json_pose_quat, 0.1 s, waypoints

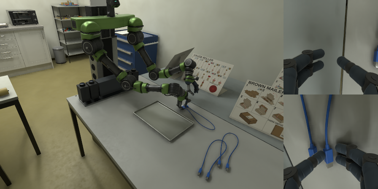R 701 146 741, 7 29 -95, -23 -93 -30, 17, tips 0 -18 146, 12 16 147, -12 15 147. L 698 298 806, 49 10 -86, -11 -98 -18, 22, tips 0 20 146, 12 -19 146, -12 -19 146. Base. Camera 1180 -867 1479, -58 63 -51, 73 69 3
{"right": {"position": [0.701, 0.146, 0.741], "rotation": [0.149, -0.981, 0.119, -0.017], "gripper": 0.017, "thumb": [0.000, -0.018, 0.146], "index": [0.012, 0.016, 0.147], "middle": [-0.012, 0.015, 0.147]}, "left": {"position": [0.698, 0.298, 0.806], "rotation": [0.074, -0.962, 0.077, -0.251], "gripper": 0.022, "thumb": [0.000, 0.020, 0.146], "index": [0.012, -0.019, 0.146], "middle": [-0.012, -0.019, 0.146]}, "base": [0.000, 0.000, 0.000]}

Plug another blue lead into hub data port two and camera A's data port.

{"right": {"position": [0.702, 0.152, 0.737], "rotation": [0.099, -0.988, 0.120, -0.012], "gripper": 0.015, "thumb": [0.000, -0.017, 0.146], "middle": [-0.012, 0.015, 0.146]}, "left": {"rotation": [0.074, -0.962, 0.078, -0.251], "thumb": [0.000, 0.019, 0.145]}}
